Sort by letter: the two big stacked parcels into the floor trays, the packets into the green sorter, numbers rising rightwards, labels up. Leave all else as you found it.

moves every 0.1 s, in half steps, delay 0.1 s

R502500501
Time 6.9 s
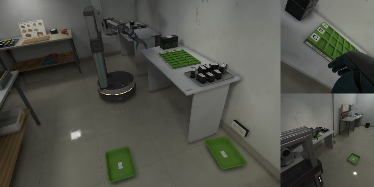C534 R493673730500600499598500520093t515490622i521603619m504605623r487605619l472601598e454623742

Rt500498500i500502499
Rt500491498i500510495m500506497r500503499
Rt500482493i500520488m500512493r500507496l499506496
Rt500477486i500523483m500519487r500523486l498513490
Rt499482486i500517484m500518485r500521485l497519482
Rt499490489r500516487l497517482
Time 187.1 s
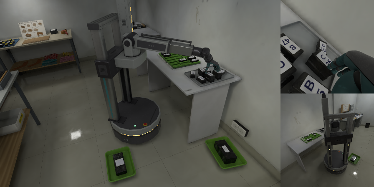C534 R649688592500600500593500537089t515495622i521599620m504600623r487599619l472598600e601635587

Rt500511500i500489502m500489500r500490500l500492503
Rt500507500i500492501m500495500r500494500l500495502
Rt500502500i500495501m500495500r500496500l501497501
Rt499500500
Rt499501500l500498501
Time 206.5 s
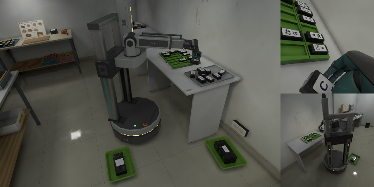C534 R624684651501600500550500586040t515517622i521572623m504572623r488571620l472568608e589632625

R404502591502444501500
R403504593501444503500
R406510592501446503500
R406514592501448503500
R410522587501454503500
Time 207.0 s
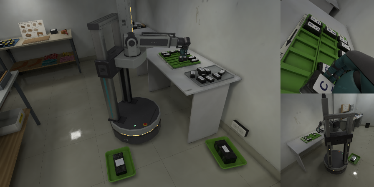C534 R598685677501600500501500600040t515517622i521572623m504572623r488571620l472568608e578632644

R419532580501460503500
R438540561501470503500
R465542534502484501500
R485534512504492501500
hold
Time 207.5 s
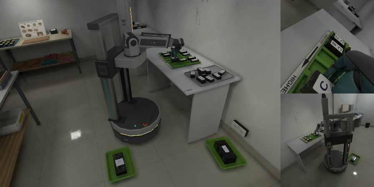C534 R582695693500600500474500597040t515517622i521572623m504572623r488571620l472568608e569639660

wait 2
R501500498
hold
R500504500500498500500
R502508501500496500500
R502510501500494500500
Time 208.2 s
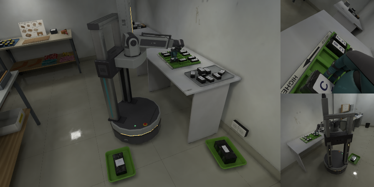C534 R581696693500600501473499596040t515517622i521572623m504572623r488571620l472568608e570641661

R500510500
R500510500500498500500
R501510498
R501512498
R501512498
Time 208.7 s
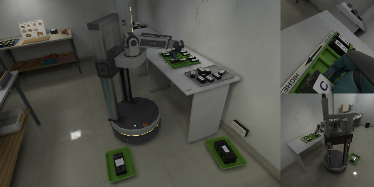C534 R581699694500600501470499595040t515517622i521572623m504572623r488571620l472568608e570644661

R501510498t500511498i499493499m500496498r500497499
R501510498
R501510498
R501510498
R501510496
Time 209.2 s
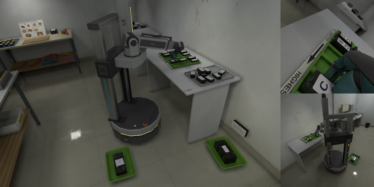C534 R581702694500600501470499595039t516517622i520572623m504571622r487571619l472568608e571646661

R501498498
hold
hold
hold
hold
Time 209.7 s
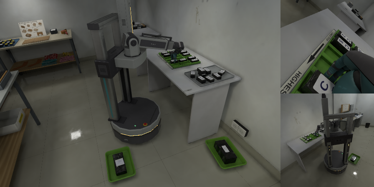C534 R581703694500600501470499595040t515517622i520572623m504571622r487571619l472568608e571647662

hold
R501500496t500507499i500496500m500498500r500499500
Rt500501500i500499500m500499500r500499500
Rt500499500i500501500m500501500r500501500l500501500
hold
Rt500499500i500501500m500501500r500501500l500502500
Rt500499500i500501500m500501500r500502500l500502500
Rt500496500i500503500m500503500r500503500l500504500
Rt500497500r500503500
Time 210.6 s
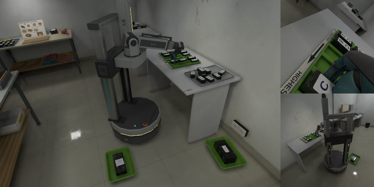C534 R581703694500600501470499595044t516515622i520574623m504573622r487573619l472570608e571647661

Rt500499500i500504500m500504500r500505500l500503500
Rt500502500i500503500m500504501r500506500l500505500
R501492498t500503500i500503500l500508499
R501478498l500508499
R501470498m500501500
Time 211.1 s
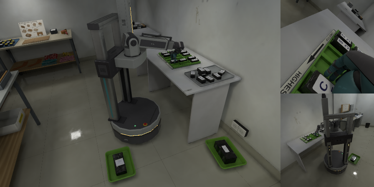C534 R581701694500600501470499595049t515514622i521579623m504579623r487580619l472579607e571646661

R503470499
R503478499
hold
hold
hold
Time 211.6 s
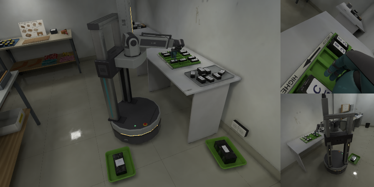C534 R582696694500600501470500595049t515515622i521579623m504579623r487580619l472582606e570641661

R510492491500502500500t500497500i500503500m500503500r500503500l500502499
R521484482500508500500t500494500i500507500m500507500r500506500l500505498
R543488469500522500500t500491500i500510500m500510500r500509500l500508498
R562494456500536500500t500490500i500511499m500511500r500511500l500508497
R576498446500546500500t499489500i500510498m500511500r500510500l500508497
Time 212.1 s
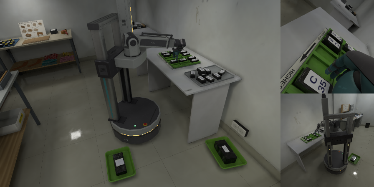C534 R588694689500600500481500598065t516508622i521588623m504587623r487587620l472588605e573640658

R582498442500552500500t500489500i501510498m500511500r500511500l500508496
R580500441498554499500t500490500i501509498m500510500r500510500l500508496
R577500444498556499500
R574500448499556497500
R574498448499556497500
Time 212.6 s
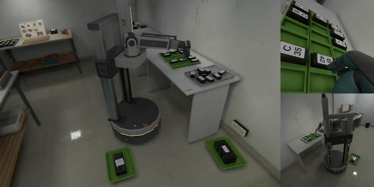C534 R609694674499600500530500595093t515493622i522601620m504602623r487602620l472599600e580640645

R571500449499556497500
R569500450498556499500
R568500452498556499500
R567500454499556497500
R565500453499556497500
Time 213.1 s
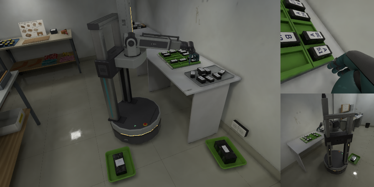C534 R629694660499600500577500564093t515493622i522601620m504602623r487603620l472600599e586640638

R565500453498556499500
R565500453498556499500
R567500454499556497500
R568500452499556497500
R568500452498556499500
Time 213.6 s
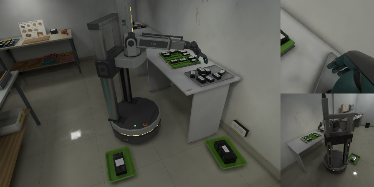C534 R645694649500600500597500523093t515493622i522601620m504602623r487603620l472600599e594640638

R570500451498556499500
R570500451498554499500
R573502449498554499500
R576502448498556499500
R579502445498556499500
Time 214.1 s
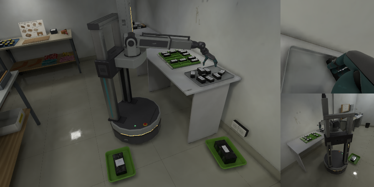C534 R666694634499600501594501466093t515493622i522601620m504602623r487603620l472600599e615641638

R581504444496556499500
R581506444496552499500
R576506446498546499500
R557508459498530499500
R537512473498516499500
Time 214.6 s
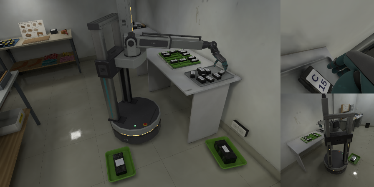C534 R684695621499600501573501432093t515493622i522601620m504602623r487603620l472600599e635642637

R517508487
R506502496
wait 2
Rt500504500i500497501m500497500r500497500l500498501
Rt500507500i499494502m500493500r500493500l500495503
Rt500510500i499491502m500490500r500490500l500493503
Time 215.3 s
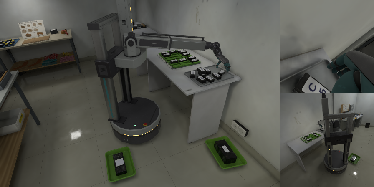C534 R688697618500600500570500429093t515494622i522601620m504602623r487602620l472599600e641644636

Rt500511500i500490502m500489500r500490500l500492503
Rt500511500i500490502m500489500r500489500l500492503
Rt500503500i500493501m500495500r500496500l500498501
Rt500501500m500496500r500496500l500504499
Rt499500500i500498500r500498500l500503499
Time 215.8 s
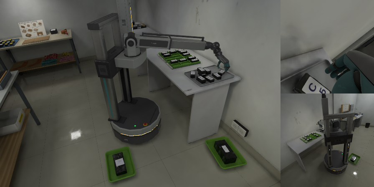C534 R688697618500600500570500429064t515508622i521587623m504587623r487587620l472589604e641644636

Rt500502500l500498501
Ri500501500l500497501
Rt500504500i500497500m500498500l500495502
Rt500501500i500499500m500499500l501500500
R502510501t500502500l500498501
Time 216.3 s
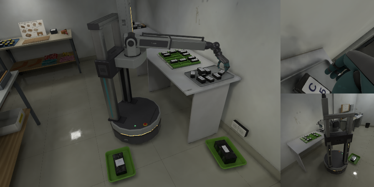C534 R688697618500600500570500429061t515509622i521585623m504585623r487586620l472589604e641644636

R506528506501502498500t499500500i500501500
R507540509t499500500i500501500l500498501
R505540504t500499500
R503528499
hold
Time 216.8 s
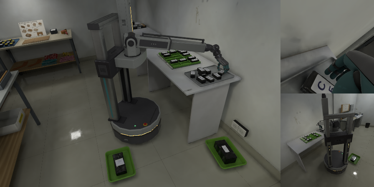C534 R689704620500600500570500428059t515510622i521584623m504584623r487586620l472587605e643650637

R499502497
hold
hold
Rt500504500i500498500m500496500r500497500l500497501
Rt500507500i500494500m500493500r500494500l500494502
Rt500510500i500491500m500490500r500491500l500491502
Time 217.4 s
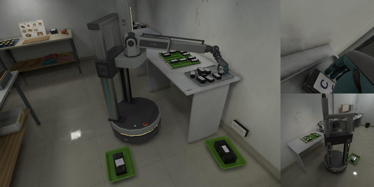C534 R689706620500600500570500428058t515510622i521584623m504584623r487585620l472586605e643652637

Rt500510500i500490500m500495500r500489500l500490502
Ri500495500m500494500r500495500l500495501
Rt500494500i500496500m500499500r500495500l500496500
Rt500497499m500498499r500499499l500496500
Rt501504498i500495499r500497499
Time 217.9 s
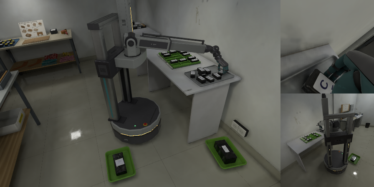C534 R689706620500600500570500428042t515518623i521575623m504575623r487575620l472575608e643652637

Rt501512498i500491499m500495499r500497499l501500500
Rr500499500l501497500
R501490498i500491499m500495500r500499500l500496500
R501474498t500512498i500491499l500495500
R492454506500494500500
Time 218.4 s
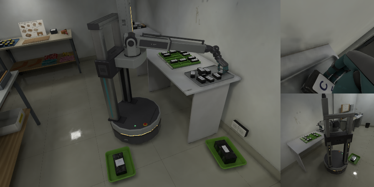C534 R689705620500600500570500428040t515517622i521572623m504572623r487573619l473570608e643651637

R479438516500484500500
R455438537500472500500
R427452563502458501500
R411470579502448501500
R407486584500442500500
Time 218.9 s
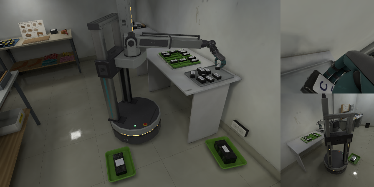C534 R680692628500600500583500444040t515517622i521571623m504572623r487572619l473567608e630639640

R408498580500442500500
R411500577502442501500
R414500576502442501500
R417500573502442501500
R420500571504442501500
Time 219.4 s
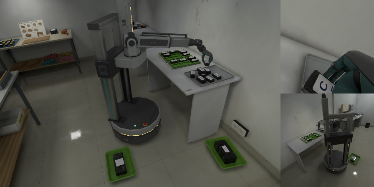C534 R656690650501600499600499494040t515517622i521571623m504572623r487572619l473567608e603637646

R420500569503442503500
R420500569501442503500
R422500570502442501500
R423502568502440501500
R423502568501440503500
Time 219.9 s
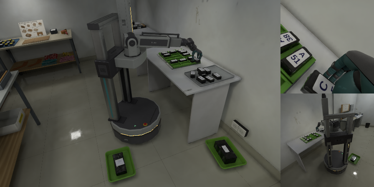C534 R634690670501600500589499546040t515517622i521571623m504572623r487572619l473567608e586636650

R422500570501442503500
R420500569503442503500
R420502571503442503500
R419502573501442503500
R416502574501442503500
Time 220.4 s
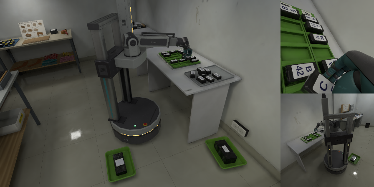C534 R613690689501600500552500585040t515517622i521571623m504572623r487572619l473567608e577636658

R414504576501440503500
R410506581501440503500
R407508584501442503500t502513498m501496499
R405512583501446503500
R411516579501452503500
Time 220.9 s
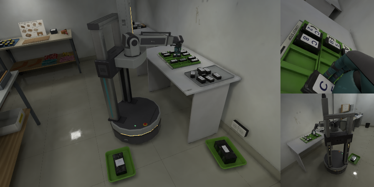C534 R589691711501600499501501600040t515517622i521571623m504572623r487572619l473567608e570637674

R430522560501464503500
R456528540501480503500
R478524520
hold
R498502499
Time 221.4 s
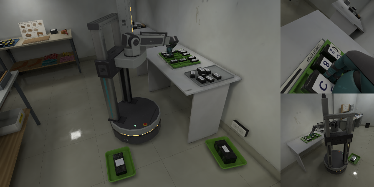C534 R573697725500600500474501596040t516517622i521571623m505572623r487572619l473567608e563642687

hold
hold
R503502499502498501500
R502506501500496500500
R502508501500496500500
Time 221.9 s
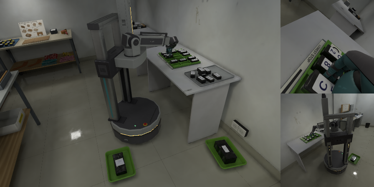C534 R573698725500600500473500596040t516517622i521571623m505572623r487572619l473567608e563643687

R502510501
R503510499500498500500
R501510498
R501510498
R501510498m500495498
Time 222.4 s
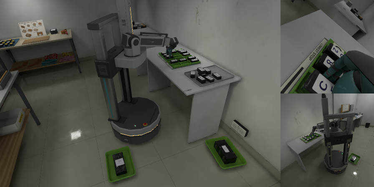C534 R573701726500600500471500596040t516517622i521571623m505572623r487572619l473567608e564645688

R501510498
R501510498
R501510498
R501510498
R501510498
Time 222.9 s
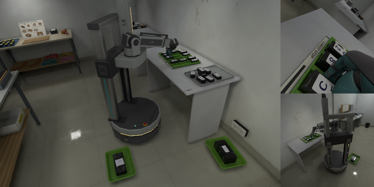C534 R573704726500600500471500596039t516517622i521571623m504571623r487572619l473567608e564647688

R501498498t500512498
hold
hold
hold
hold
hold
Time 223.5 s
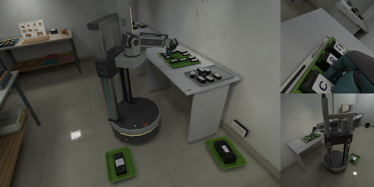C534 R573704726500600500471500596040t516517622i521571623m504572623r487572619l473567608e564648688

Rt500511498i499493499m500496499
Rt500505500i500497500m500498500
Rt500499500i500501500m500501500
Rr500501500l500501500
Rt500499500i500501500m500501500r500502500l500502500
R501500498i500501500m500501500
Rt500498500i500502500m500503500r500503500l500503500
Rt500495500i500506500m500507500r500506500l500506500
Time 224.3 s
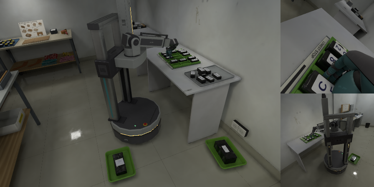C534 R573704726500600500471500596043t516515622i521573623m504573623r487574619l473569608e564648688

Ri500507500m500508500l500509500
Rt499497499m500509500l500511499
Rt499501500m500509501
R500488500t500504500m499509501
R500474500t500505500m499509501
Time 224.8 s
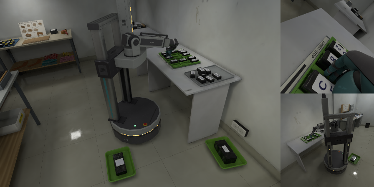C534 R573704726500600500471500596053t515511622i521580623m504577622r487580619l472581607e564648688

R501470498
R501472498i500499500
R503482499m500497500
Rm500495500
hold
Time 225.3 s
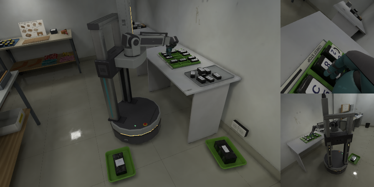C534 R573697726500600500471500596051t515515622i521580623m504584623r487580619l472582606e564642688

hold
R503484491500502500500t500497500i500504500m500502500r500504500l500503499
R511470481500506500500t500493500i500507500m500506500r500508500l500506498
R527470454500512500500t500490500i500510499m500509500r500510500l500508497
R544478424502520501500t500489500i500510499m500511500r500511500l500508497
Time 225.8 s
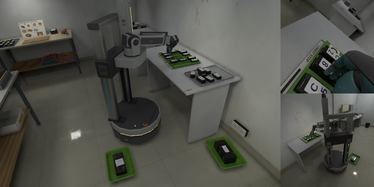C534 R574694723500600500474500597058t515511622i521585623m504584623r487585619l472586605e564640686

R556486401502526501500t500489500i500510498m500511500r500511500l500508497
R562490390500530500500t500489500i500510498m500511500r500511500l499509496
R565494387498534499500t500491500i500509498m501509500r501506501l499508496
R566496385498536499500t500494500r500504500l500505498
R566498385498538499500r500503500l500502499
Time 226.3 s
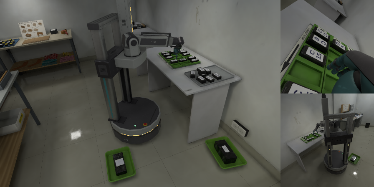C534 R590690696500600501501499600090t515495622i522599620m504600623r488600620l472599600e570637663

R566498385498538499500m500501500
R566500385498540499500
R568500386498540499500
R566500385498542499500
R566502385498542499500
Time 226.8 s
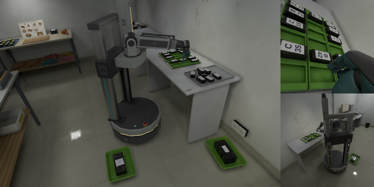C534 R607690666500600501536499593093t515493622i522601620m504602623r487603619l472600600e576636639

R567502384498542499500
R568502386498540499500
R568502386498540499500
R566502385498540499500
R566504385498540499500
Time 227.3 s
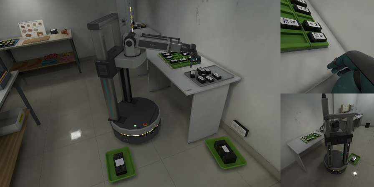C534 R624690635500600501568499573093t515493622i522601620m504602623r487603619l472600600e583637618

R567506384498538499500
R567506384498536499500
R566508385498534499500
R562514397498528499500
R554518409498524499500
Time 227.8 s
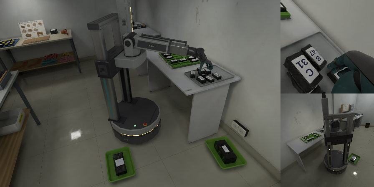C534 R641692605500600501588500547093t515493622i522601620m504602623r487603619l472600600e594639597

R538522435498516499500
R525524460498508499500
R512516483
hold
hold
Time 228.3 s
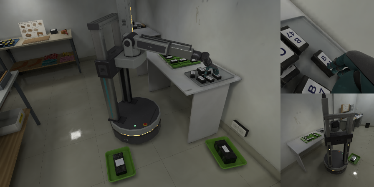C534 R649697593500600500593500538093t515493622i522601620m504602623r487603619l472600600e602643587

hold
R501498498500514500500t500499500m500501500r500501500
R501496498500526500500
R500496500500534500500
R500496500500540500500
